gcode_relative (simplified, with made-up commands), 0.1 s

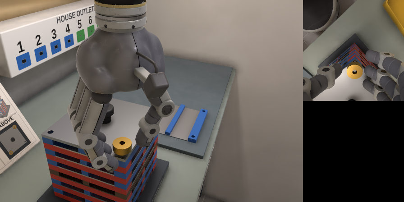R 477 289 203, 0 0 -100, 50 86 0, 40, tips 0 -33 175, 30 30 178, 0 30 178, -30 30 178. Base. Camera 270 530 462, 47 -72 -51, -82 -57 4

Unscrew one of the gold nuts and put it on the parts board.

G91 G1 X-0.1 Y0.7 Z0.2 A-0.2 B0.2 C-11.5 S39.5
